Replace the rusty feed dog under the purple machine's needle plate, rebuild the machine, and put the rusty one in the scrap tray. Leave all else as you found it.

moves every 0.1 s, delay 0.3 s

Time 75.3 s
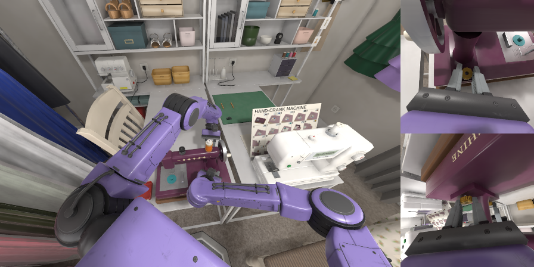C548 R519651325526568569407500536025e580592269 L514651350498571429400500503025e487562328

R496499498501442499500e538476473 L502501502499442500500
R497500498501452500500e521464489 L502501502499451501500
R499500498501470500500 L501501501499469501500
R500500499501490500512 L500500500499489501512
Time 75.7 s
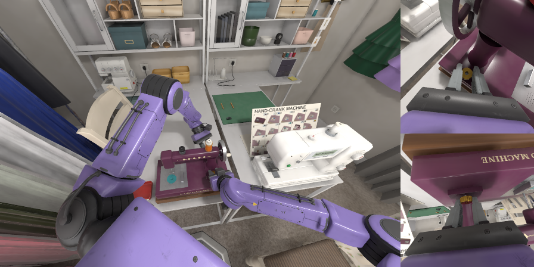C548 R517651326472569567408499462025e604594255 L515651351547571447424501435025e477549330

R501497500501516499500 L498499499499515500500e509510502
R502494500500536499500 L496498499499536500500
R502492500501552499508 L496498498499552500508
R502495500501563500500 L496498498500562501500
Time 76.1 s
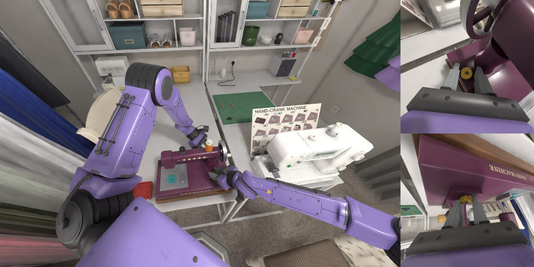C548 R517652325452569555424499435037e610585251 L516652351561571465450501413037e472541327

R501498499502569500500e433505548 L496500498500568501500e534545503
R501500498502573500500 L496500499500571501500e538546497
R503501497502573500500 L497501499500571501500e541544491
R505502498501571499500 L497502499500570500500
